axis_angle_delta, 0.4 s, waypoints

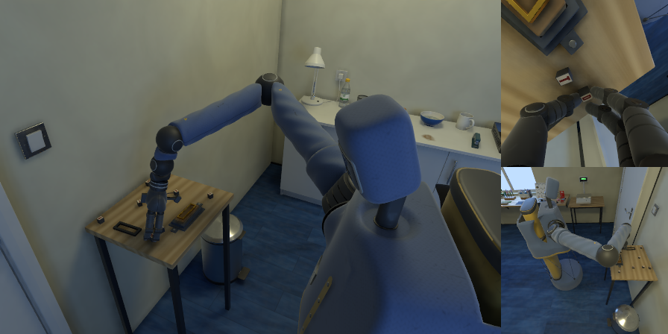R 720 -272 827, 15 31 -94, -53 83 19, 9, tips 0 -16 176, 15 19 178, -15 12 176. Base. Camera 216 491 1658, 16 -83 -54, -98 -21 2

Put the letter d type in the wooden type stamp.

position: -0.1 -0.4 1.7; rotation: -0.88 -0.48 0.00 2.0; gripper: 0.0; thumb: 0.0 0.7 -0.2; index: 0.0 -1.1 -0.3; middle: 0.0 -0.2 0.0
base: 0.0 0.0 0.0
